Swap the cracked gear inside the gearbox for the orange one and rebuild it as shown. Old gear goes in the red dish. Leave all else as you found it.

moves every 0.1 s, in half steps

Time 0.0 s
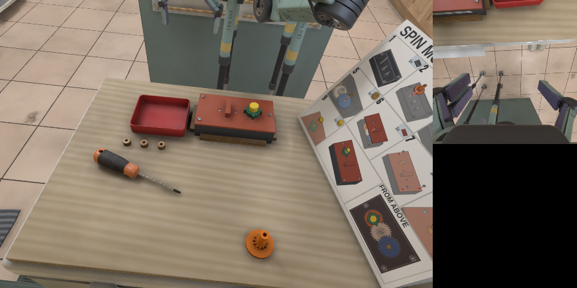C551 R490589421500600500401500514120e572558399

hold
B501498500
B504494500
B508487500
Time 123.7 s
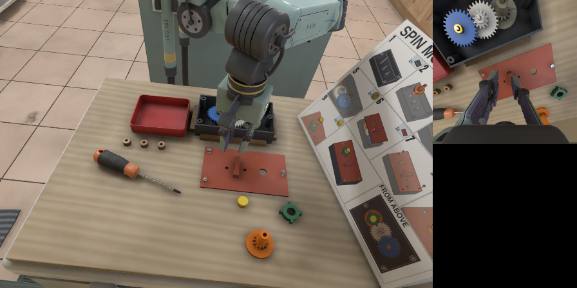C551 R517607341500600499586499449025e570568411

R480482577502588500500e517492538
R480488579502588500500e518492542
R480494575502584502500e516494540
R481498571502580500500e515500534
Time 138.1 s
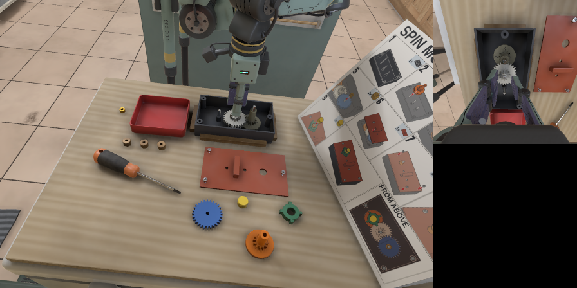C551 R520607367500600500492500400027e578567433

hold
hold
R500510500500502500500
R502520500
R502522500
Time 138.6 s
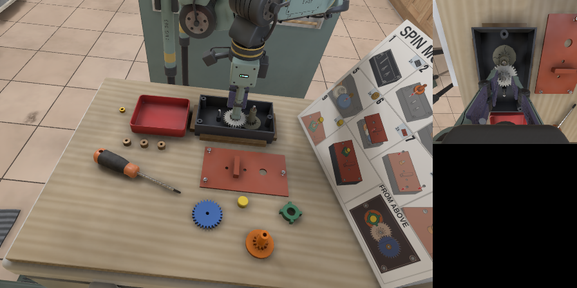C551 R520609367500600500491500400027e579568433

R500518500
R500510502
R500504500
hold
R500500500500500500482
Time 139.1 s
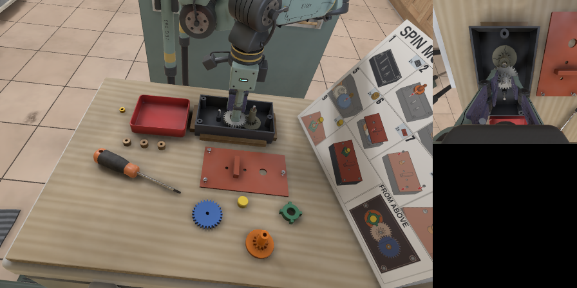C551 R520611367500600500491500400027e579569433

hold
hold
hold
hold
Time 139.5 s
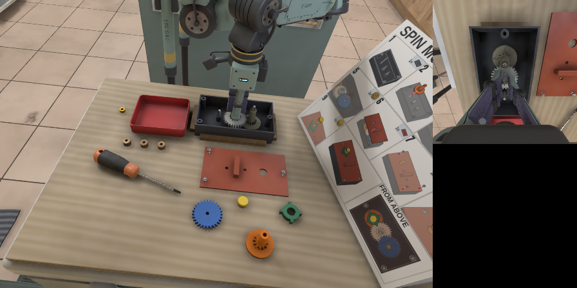C551 R520611368500600500491500400012e579569434

hold
hold
R500500500500500500495
hold
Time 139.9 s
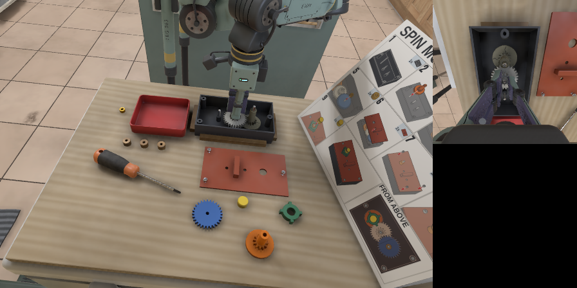C551 R520611368500600500491500400012e579569434

hold
hold
hold
R500478500
R500456500
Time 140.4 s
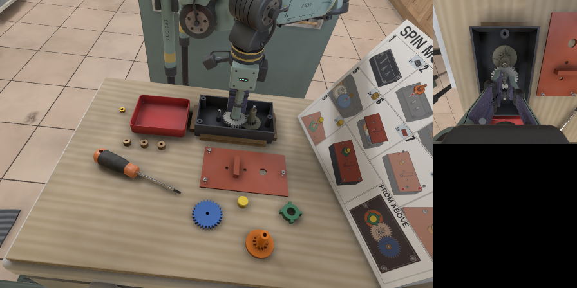C551 R520611368500600500491500400011e579569434

R500442500
R500444498
R498446498
R491452493
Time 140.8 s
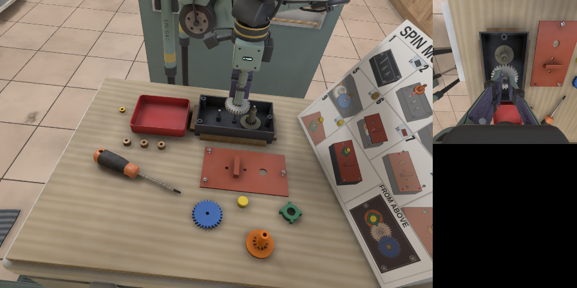C551 R520598367500600500491500400011e577563433

R472472475
R451494454
R435516440
R429526435
